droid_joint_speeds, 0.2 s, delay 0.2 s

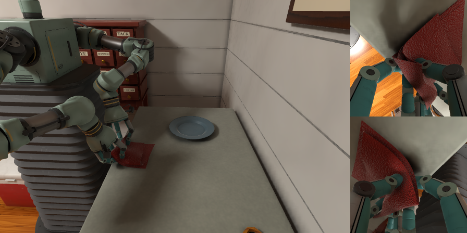R joints 44 71 -69 137 -143 73 46, 350 -245 30, 24 31 -92, -97 4 -24, 11, tips 0 -18 148, 10 5 146, -10 6 146. L joints 83 -5 -111 111 -150 80 104, 351 -159 29, 24 -29 -93, 97 4 24, 13, tips 0 17 147, 11 -7 147, -11 -8 147. Torso joints 414. Camera 584 -812 500, -3 88 -47, 100 4 1

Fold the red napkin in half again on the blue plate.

[0.00, 0.00, 0.00, 0.00, 0.00, 0.00, 0.00, 0.93, 0.000, 0.000, 0.000, 0.000, 0.000, 0.000, 0.000, 0.000, 0.000, 0.00, 0.00, 0.00, 0.00, 0.00, 0.00, 0.00, 0.93, 0.000, 0.000, 0.000, 0.000, 0.000, 0.000, 0.000, 0.000, 0.000, 0.000]
